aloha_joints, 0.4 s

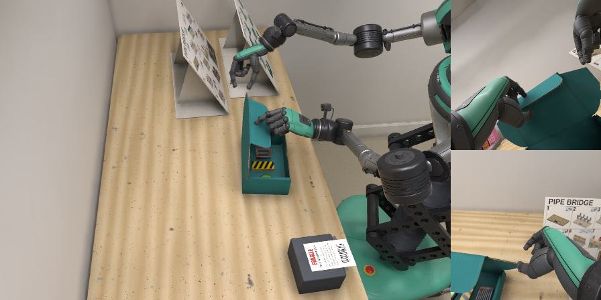R joints 62 11 -37 70 42 -65 42, 670 9 197, -1 53 -85, 100 1 0, 17, tips 15 24 124, 15 69 125, 6 44 74, -10 40 66, -22 39 60. L joints 87 48 -116 116 -28 -89 117, 571 176 182, 84 17 -52, -51 -11 -85, 17, tips 15 -28 124, 14 -78 126, 6 -44 67, -10 -41 59, -21 -40 54. Torso joints 271. Base. Camera 499 1038 1001, 14 -67 -73, -97 -23 2
[1.523, 0.838, -2.032, 2.032, -0.488, -1.554, 2.035, 0.18, 0.015, -0.028, 0.124, 0.014, -0.078, 0.126, 0.006, -0.044, 0.067, -0.010, -0.041, 0.059, -0.021, -0.040, 0.054, 1.086, 0.185, -0.646, 1.214, 0.738, -1.136, 0.735, 0.18, 0.015, 0.024, 0.124, 0.015, 0.069, 0.125, 0.006, 0.044, 0.074, -0.010, 0.040, 0.066, -0.022, 0.039, 0.060, 0.271, 0.000, 0.000, 0.000]

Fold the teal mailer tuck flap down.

[1.515, 0.831, -2.037, 2.009, -0.478, -1.540, 2.045, 0.09, 0.015, -0.024, 0.124, 0.016, -0.064, 0.122, 0.006, -0.044, 0.073, -0.009, -0.040, 0.063, -0.021, -0.040, 0.058, 1.089, 0.182, -0.647, 1.204, 0.738, -1.134, 0.732, 0.18, 0.015, 0.025, 0.124, 0.016, 0.070, 0.126, 0.006, 0.044, 0.074, -0.010, 0.040, 0.066, -0.021, 0.039, 0.060, 0.270, 0.000, 0.000, 0.000]
